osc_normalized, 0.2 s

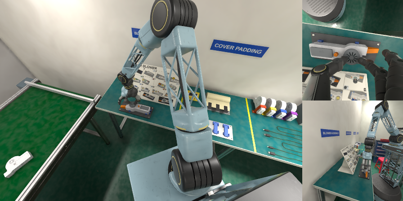R 656 110 904, 1 -2 -100, 53 85 -1, 31, tips 0 -28 176, 30 94 176, 0 26 178, -30 94 176. Camera 12 178 1714, 59 -21 -78, -33 -94 0

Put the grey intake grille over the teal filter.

[0.000, 0.000, 0.044, 0.001, -0.001, 0.011, 0.79, 0.000, -0.012, 0.003, 0.000, 0.019, -0.006, 0.000, 0.015, 0.010, 0.000, 0.019, -0.006]
